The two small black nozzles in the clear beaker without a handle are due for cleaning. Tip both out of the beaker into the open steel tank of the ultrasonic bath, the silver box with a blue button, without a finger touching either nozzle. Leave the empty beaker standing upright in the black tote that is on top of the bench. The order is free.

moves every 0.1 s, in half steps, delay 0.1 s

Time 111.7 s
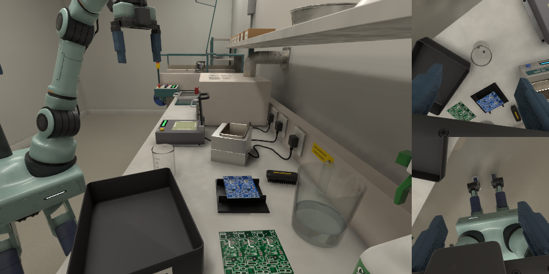C522 R404509330500600500430500429094e339486341 L456507401500600500570500571094e397483433

hold
L499512502498494503500
L498532503494484508500
L495552506484460518500
L494566508476436529500
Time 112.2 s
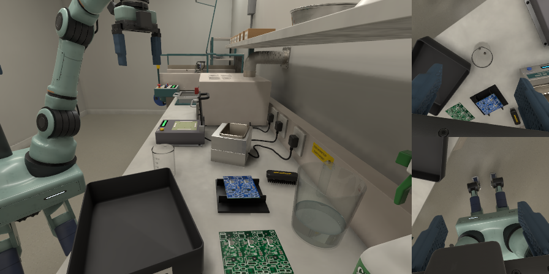C522 R404509330500600500430500429094e339486341 L455510401498600498567503575094e397483433

L492570507469414539500
L492572507464402546500
L494572505461396546500
L495572506460396548500
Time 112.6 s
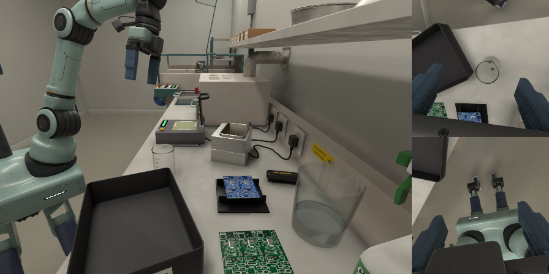C522 R404509330500600500430500429094e339486341 L454522402482595475520529594094e394483435

L498570506460396548500
L501570508460396548500
L504570508460396548500
L506570509463396547500
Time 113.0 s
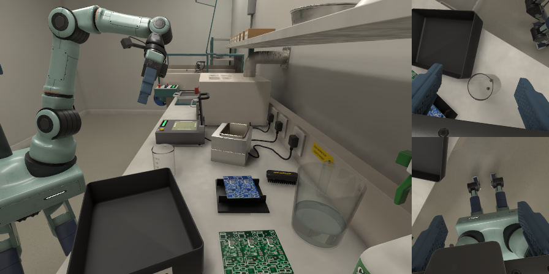C522 R404509331500600500430500429094e339486341 L454534403483580442454546576094e390482438

L508570509463398547500
L513572509463398547500
L516572509461396546500
L517574507460396548500
